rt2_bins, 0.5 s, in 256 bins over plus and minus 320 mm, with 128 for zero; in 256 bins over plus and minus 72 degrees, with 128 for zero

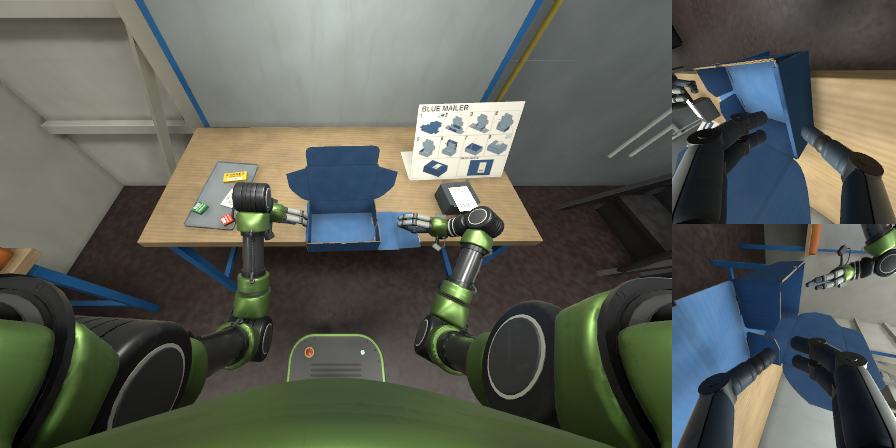R 510 -227 904, 28 93 -23, -13 28 95, 16, tips 0 -17 145, 12 16 146, -12 15 147. L 510 126 918, 22 -59 -78, 26 80 -53, 37, tips 0 28 145, 12 -26 146, -12 -27 147. Base. Head 0 58. Camera 102 -1 1556, 53 0 -85, 0 -100 0

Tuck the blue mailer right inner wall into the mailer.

0 102 102 109 143 140 113 222 128 128 128 128 128 128 128 128 128 128 128 128 128 128 128 179 128 128 128 128 128 128 128 128 128 128 128 128 128 128
